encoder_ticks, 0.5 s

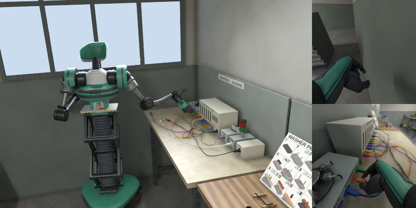R joints -6 30 50 79 -24 -92 131, 124 -779 57, 7 -57 -82, -99 -13 0, 1, tips 15 35 124, 16 58 125, 7 45 62, -10 42 56, -22 41 51. L joints -36 13 0 144 -37 -91 122, 282 365 100, 57 15 -81, 27 -96 2, 13, tips 15 -27 125, 15 -66 125, 6 -43 74, -10 -40 66, -22 -39 60. Torso joints 362. Base. Camera -2094 -369 850, 95 -4 -30, -6 -100 -5
1981,2389,2617,2944,1771,1004,3544,1,15,35,124,16,58,125,7,45,62,-10,42,56,-22,41,51,1636,2194,2051,3685,1627,1016,3436,13,15,-27,125,15,-66,125,6,-43,74,-10,-40,66,-22,-39,60,362,0,0,2048

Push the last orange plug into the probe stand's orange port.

1986,2396,2616,2932,1771,1010,3543,1,20,64,111,22,30,111,7,45,63,-10,43,56,-21,41,51,1637,2194,2049,3685,1625,1015,3436,13,15,-27,124,15,-66,125,6,-43,74,-10,-40,65,-21,-39,59,362,0,0,2048
